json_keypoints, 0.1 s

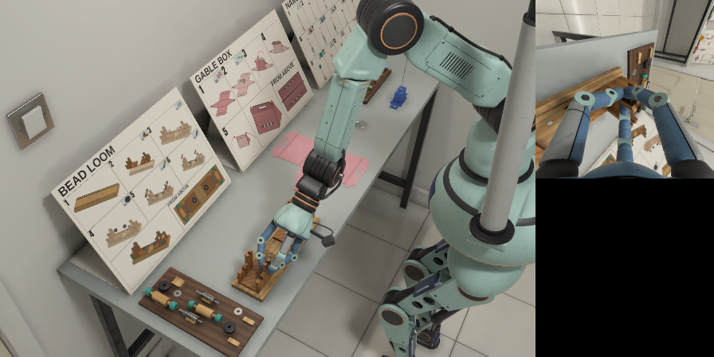R 296 475 67, 9 75 -65, 50 53 68, 5, tips 0 -10 145, 7 1 146, -13 8 147. Base. Camera -89 1095 1070, 38 -60 -71, -85 -53 0
{"arm": {"points": [284.7, 385.2, 145.6, 289.5, 468.7, 58.7, 302.0, 482.0, 75.7], "thumb": [0.0, -9.7, 144.8], "index": [6.5, 1.3, 145.5], "middle": [-12.9, 7.6, 146.6]}, "base": [0.0, 0.0, 0.000]}

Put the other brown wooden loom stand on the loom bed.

{"arm": {"points": [284.7, 385.8, 144.8, 288.1, 467.8, 55.9, 303.6, 484.1, 76.8], "thumb": [0.0, -13.7, 144.8], "index": [10.5, 3.3, 145.5], "middle": [-15.9, 9.6, 146.6]}}
